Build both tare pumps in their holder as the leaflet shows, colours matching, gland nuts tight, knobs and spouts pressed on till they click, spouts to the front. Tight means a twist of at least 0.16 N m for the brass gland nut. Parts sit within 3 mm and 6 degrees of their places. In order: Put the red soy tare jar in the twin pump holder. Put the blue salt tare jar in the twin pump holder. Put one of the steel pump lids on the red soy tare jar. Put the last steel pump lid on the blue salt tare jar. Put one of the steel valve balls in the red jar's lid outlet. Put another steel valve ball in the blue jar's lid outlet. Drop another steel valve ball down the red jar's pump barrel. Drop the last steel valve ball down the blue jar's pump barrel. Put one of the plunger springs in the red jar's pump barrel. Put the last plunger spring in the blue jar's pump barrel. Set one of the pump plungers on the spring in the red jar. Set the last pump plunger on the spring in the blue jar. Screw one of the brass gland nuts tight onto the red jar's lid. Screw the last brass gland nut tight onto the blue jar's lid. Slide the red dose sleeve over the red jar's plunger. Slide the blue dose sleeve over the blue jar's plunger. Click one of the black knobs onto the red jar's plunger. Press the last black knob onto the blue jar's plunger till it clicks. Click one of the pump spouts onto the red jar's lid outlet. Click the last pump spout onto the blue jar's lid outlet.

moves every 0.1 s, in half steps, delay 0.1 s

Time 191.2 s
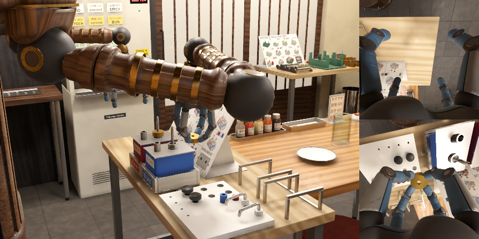C517 R506607572494599512549492587038t500471678i529500678m500529678r471500678e535549466 L435611704501600499407501536176t500598679i597500679m500402679r402500679e331536689

R464468592509484499500e507486592
R464474592509486499500e503486590
R471488578507488500500
R477504559507490500500
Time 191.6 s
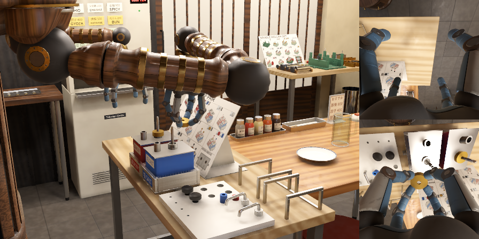C517 R498601595492598516538488592038t500471678i529500678m500529678r471500678e535546485 L435611704501600499407501536176t500598679i597500679m500402679r402500679e331536689

R487508531506494501500
R496504508
hold
R499498496502500499500
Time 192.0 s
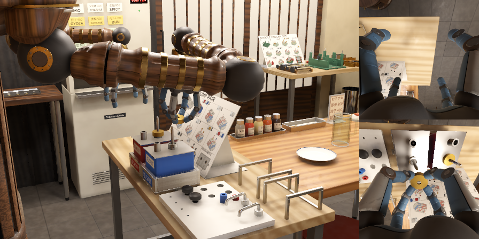C517 R496602600491598518536487592038t500471678i529500678m500529678r471500678e535548489 L435611704501600499407501536176t500598679i597500679m500402679r402500679e331536689

Ri485498493m499486494r515499493
R487506492
R473516485
R470524484
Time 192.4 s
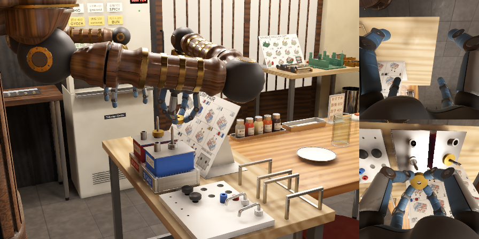C517 R494603599492598518536486592038t500470678i529499678m500528678r471500678e534549488 L435611704501600499407501536176t500598679i597500679m500402679r402500679e331536689

R477526487
R487522492e497510499
R495514496
R499508496
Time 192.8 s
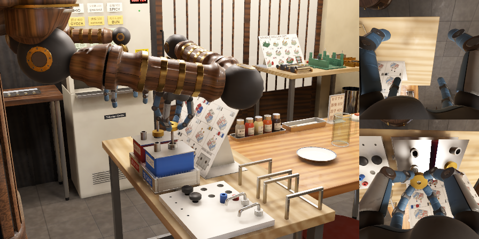C517 R491609597492598518536486592038t500470678i529499678m500528678r471500678e534552488 L435611704501600499407501536176t500598679i597500679m500402679r402500679e331536689

R501506494
R499504496
R498506497
R499504498
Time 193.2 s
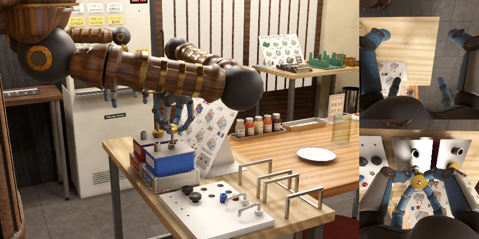C517 R491611597492598518536486592038t500470678i529499678m500528678r471500678e534553487 L435611704501600499407501536176t500598679i597500679m500402679r402500679e331536689

R498502501
R497500502497500499500
R496498501493500497500
R496498501488500493500
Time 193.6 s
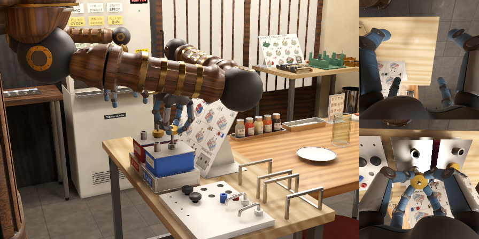C517 R490611597493598516535488593038t500470678i529499678m500528678r471500678e534552490 L435611704501600499407501536176t500598679i597500679m500402679r402500679e331536689

R497500502484500491500
R498502501483500492500
R499502498483500492500
R501502497488500493500
